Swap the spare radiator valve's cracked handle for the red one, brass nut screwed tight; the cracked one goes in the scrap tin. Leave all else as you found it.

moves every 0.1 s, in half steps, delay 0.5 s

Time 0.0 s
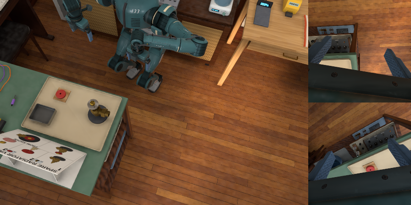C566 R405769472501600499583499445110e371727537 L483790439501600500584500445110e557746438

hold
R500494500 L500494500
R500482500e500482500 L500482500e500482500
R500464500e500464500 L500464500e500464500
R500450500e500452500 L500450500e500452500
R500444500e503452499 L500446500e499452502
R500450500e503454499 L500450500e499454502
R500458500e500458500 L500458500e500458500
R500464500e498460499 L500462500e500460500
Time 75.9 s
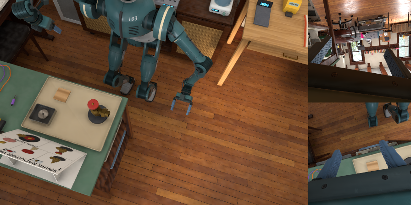C566 R382738459516592536592500461079e368697512 L551891404464536414582468452109e578797441

B489541453
B489541453
B488541453
B489540455
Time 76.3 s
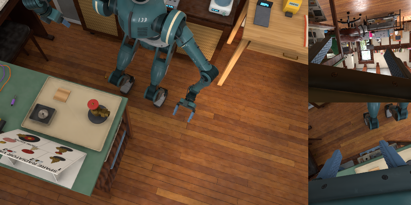C566 R393738469520592533586500449079e386697524 L553891392453536420575468442109e584797426

B489538456
B490537458
B490535460
B491533462
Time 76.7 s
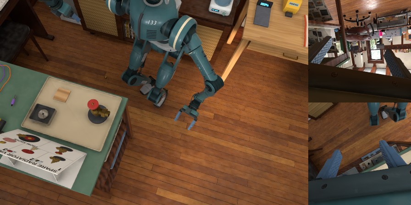C566 R405738479524592530578500437079e406697533 L554891381442536427566468432109e589797409

B491530465
B492528467
B492525471
B493522475
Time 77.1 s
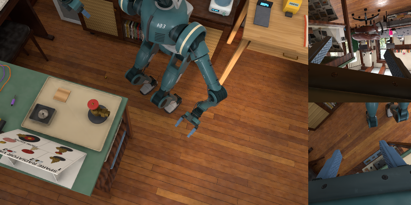C566 R416738485528592527571500429079e425697540 L553891371435536433558468425109e591797394

B494519478
B496515482
B497512486
B497509490
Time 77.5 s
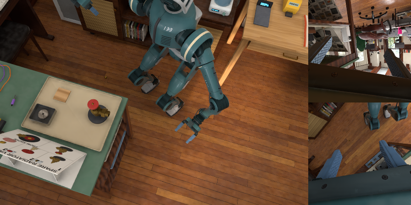C566 R426738489530592525564500423079e440697543 L552891363429536440551468420109e592797382

B498505494
hold
hold
hold
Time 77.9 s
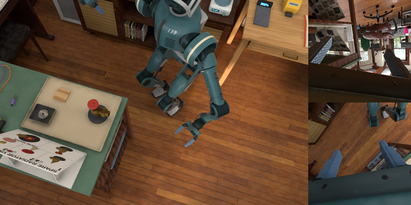C566 R432738491531592523559500419079e449697544 L550891358425536444546468417109e591797375

hold
hold
R500504500 L500502500
R500510500e500510500 L500510500e500510500
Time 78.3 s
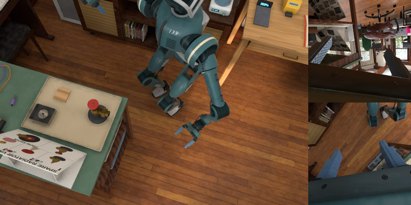C566 R432738492532592523559500419079e451697544 L550891357425536445545468417109e591797374

R500518500e500520500 L500518500e500518500
R500526500e501528498 L500526500e501526498
R500532500e500534500 L500532500e501532498
R500540500e500540500 L500542500e500542500
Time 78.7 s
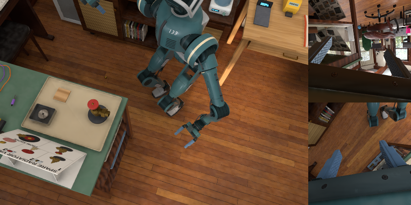C566 R433738492532592523559500419079e451697544 L550891357425536445545468417109e591797374

R500546500e499544502 L500548500e499548502
R500554500e498548503 L500554500e497554505
R500552500e498546503 L500552500e498550503
R500548500e499544502 L500548500e498548503
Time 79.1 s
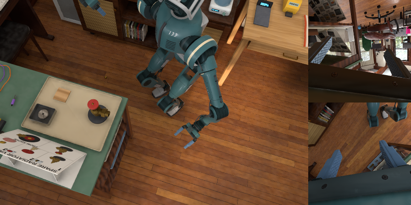C566 R433743492532592523559500419079e451703544 L550896357425536445545468417109e591802374

R500544500e500542500 L500544500e500544500
R500544500e500544500 L499542502e500542500
R500540500e501542498 L500540500e501540498
R500540500e500542500 L501540498e501540498
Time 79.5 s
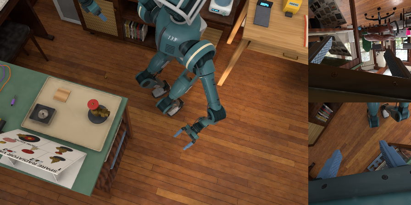C566 R433755492532592523559500419079e450712545 L550908357425536445545468417109e591813375

R500540500e500542500 L500540500e501540498
R500544500e500544500 L500544500e500544500
R500546500e500544500 L500546500e499546502
R500544500e500544500 L500544500e499544502
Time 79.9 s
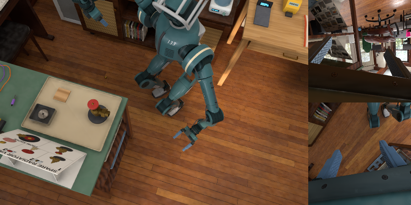C566 R433763492532592523559500419079e450721545 L550916358425536445545468417109e591822375

R500542500e500542500 L500542500e500542500
R500540500e500542500 L500540500e501540498
R500540500e501542498 L500540500e501540498
R500542500e500544500 L500542500e500542500
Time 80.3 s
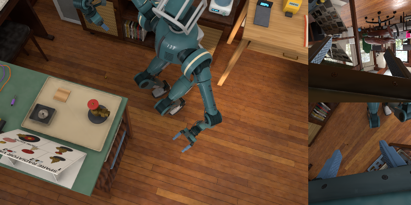C566 R433772492532592523559500419079e450730545 L550925357425536445545468417109e591831375

R500542500e500544500 L500544500e500544500
R500544500e500544500 L500544500e500544500
R500546500e500544500 L500546500e500546500
R500546500e500544500 L500546500e499546502
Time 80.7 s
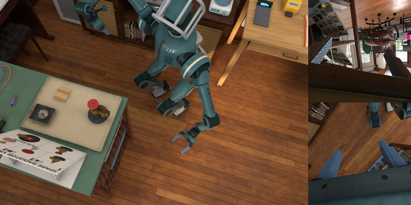C566 R433782492532592523559500419079e450739545 L550935357425536445546468417109e591840375

R500542500e500542500 L500542500e500542500
R500540500e500542500 L500540500e500540500
R500540500e500542500 L500540500e501540498
R500544500e500544500 L500544500e500544500
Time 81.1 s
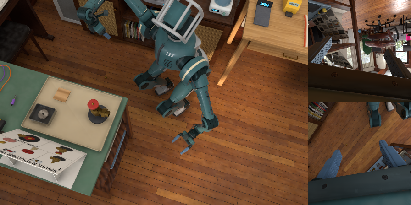C566 R433790492532592523559500419079e450748545 L550943357425536445546468417109e591849375

R500544500e500544500 L500544500e500544500
R500544500e500544500 L500544500e500544500
R500542500e501542498 L500542500e501542498
R500544500e500544500 L500544500e500544500
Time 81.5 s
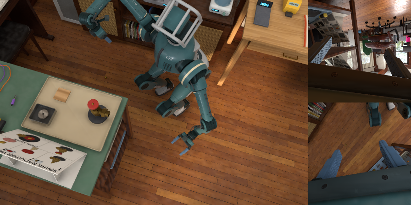C566 R433800492532592523559500419079e450757545 L550953358425536445545468417109e591858375

R500542500e500544500 L500542500e500542500
R500538500e501542498 L500538500e501538498
R500530500e503538495 L500530500e504532493
R500522500e502528497 L500522500e503524495
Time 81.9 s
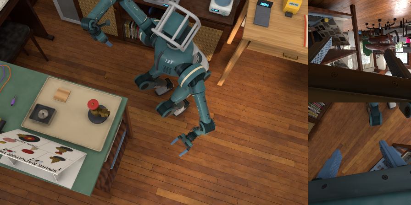C566 R433808492532592523559500419079e450766545 L550961357425536445546468417109e591867375

R500514500e501516498 L500514500e501514498
hold
hold
hold
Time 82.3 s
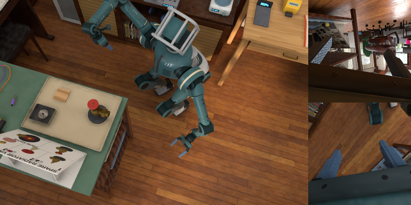C566 R433816492532592523559500419079e451775544 L550970358425536445546468417109e591875374

hold
R494514501503506499500e487512501
R488528499504512501500e474524502
R479548498509522501500e462534503
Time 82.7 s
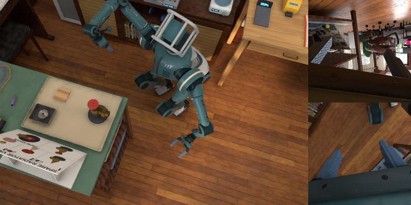C566 R433817492532592523559500419079e451777544 L550970357425536445546468417109e591877374

R475562498513530502500e456542501
R471572500514534500500e454548500
R471574500514534500497e462544499
R473572501515536503497e465542498
R474572499515536503500e471538497
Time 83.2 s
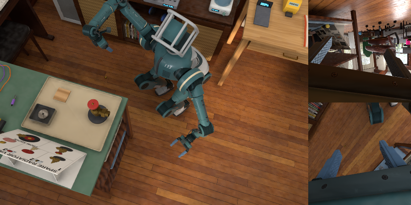C566 R431821491533592523554502416079e446781545 L550971357425536445546468417109e591877374

R476572500513536502500e473536496
R477570501513536502500e475538498
R478568504515536503500e474542499
R481568504515534503497e476546500
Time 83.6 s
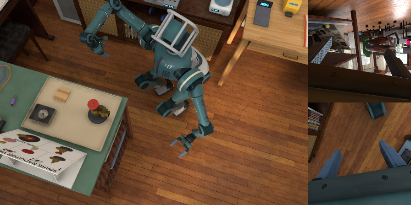C566 R425837491538589524528514405076e438790544 L550971357425536445546468417109e591877374

R479574505517534504500e478542497
R478584507517534504500e477548499
R479588510518534505500e478548497
R482590512518532505500e480554501
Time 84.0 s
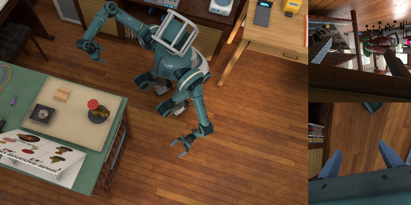C566 R420850492543587523506523403076e433798544 L550971357425536445546468417109e591877374

R485588514519532508500
R489586517519532508497e487544501
R493582517519532508500e488550507
R495582518518534505500e490552508
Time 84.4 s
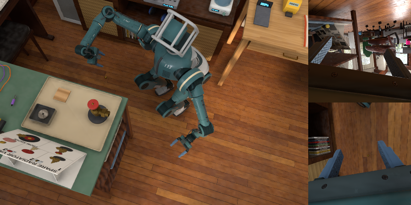C566 R416867493547585523481535408073e428808543 L550971357425536445545468417109e591877374

R498580521518534505500e491550506
R501580520518534505500e496544509
R503578521517532507500e498542511
R504578522519532508500e497546508
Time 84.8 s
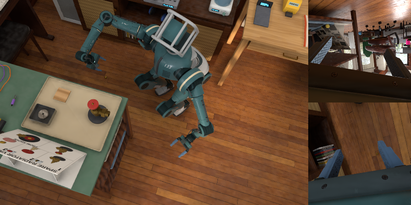C566 R413885496548584524459546421070e425818543 L550971357425536445546468417109e591877374

R506580526520532509497
R508584527519532511500
R511584530518532512500
R513584531518530512500e503538509
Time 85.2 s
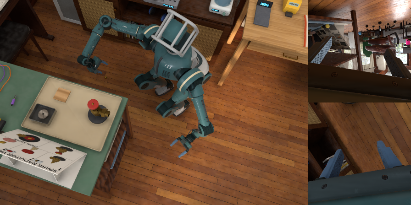C566 R413904501551583523438554443070e423828545 L550971357425536445546468417109e591877374

R515582532519530511500e505542511
R516582533519532511497e507542512
R520582535520532513500
R522580535520530513500
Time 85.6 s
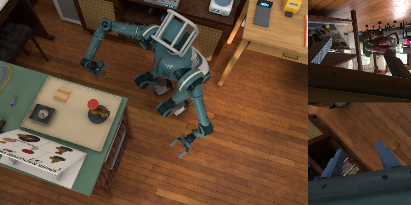C566 R415921506551583523423556468067e423836546 L550971357425536445546468417109e591877374

R524578533518530512500e509538508
R527576535518532512500e509542508
R530578537518532512500
R535582538518532512497
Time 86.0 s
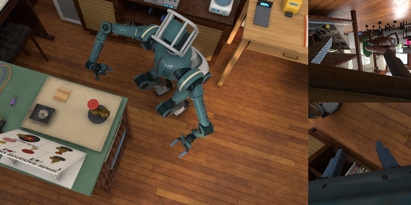C566 R418936513550584523416553491064e424844548 L550971357425536445546468417109e591877374

R539584539514532515500
R545584540513532516497
R548582543513532516500
R551580542513532516500
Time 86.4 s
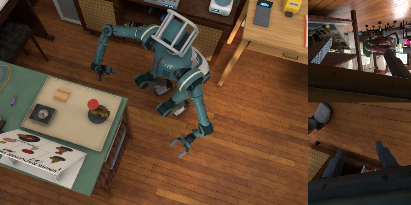C566 R424954521547585525412543521064e426852549 L550971357425536445546468417109e591877374

R557578544513532516500e523544516
R563578546514532515497e530546520
R571574546514532515500
R573568542512532515500
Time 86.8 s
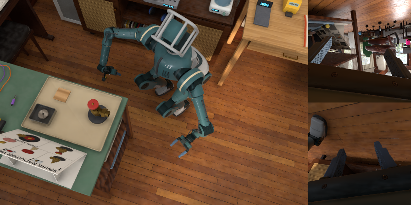C566 R431970529545586524415532543059e429860550 L550971357425536445546468417109e591877374

R577560540508534513500
R576556537505536511500
R577552536503538509500
R575546532502536508497e536534522
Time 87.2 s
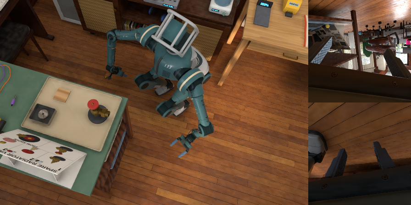C566 R443986538540588523425517564056e434870552 L550971357425536445546468417109e591877374

R549528521501522506500e526522518
hold
hold
R500500500
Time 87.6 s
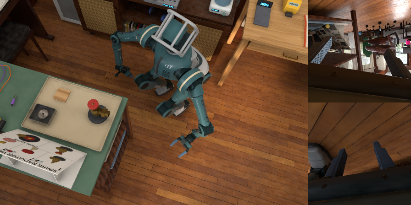C566 R461999547538591518445506584056e439878555 L550971357425536445546468417109e591877374

hold
hold
hold
B500499501
